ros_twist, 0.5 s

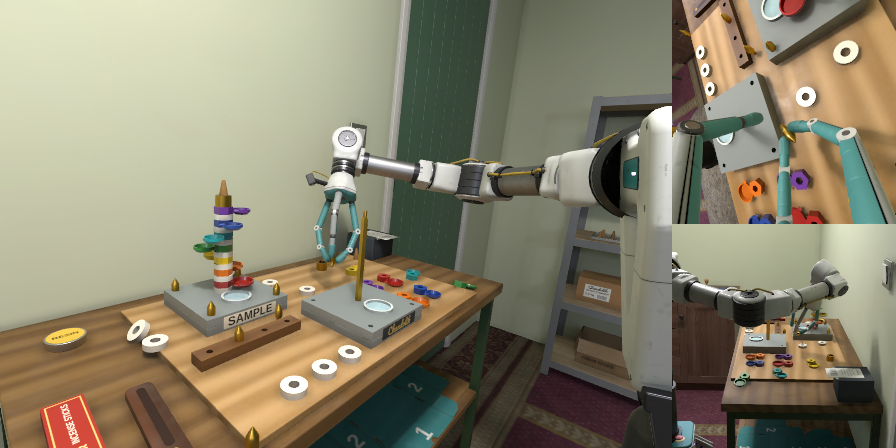R 574 -118 96, -23 44 -87, 41 -77 -49, 30, tips 0 -38 200, 11 6 200, -11 7 201. Base. Camera 153 497 310, 55 -81 -18, -82 -57 7

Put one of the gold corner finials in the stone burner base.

twist: {linear: {x: -0.050, y: 0.149, z: -0.001}, angular: {x: -1.20, y: -0.66, z: 0.04}}
gripper: {position: 0.015}
thumb: {thumb_x: 0.000, thumb_y: 0.000, thumb_z: 0.000}
index: {index_x: 0.000, index_y: 0.000, index_z: 0.000}
middle: {middle_x: 0.000, middle_y: 0.000, middle_z: 0.000}
cmd_vel: {linear: {x: 0.000, y: 0.000}, angular: {z: 0.000}}
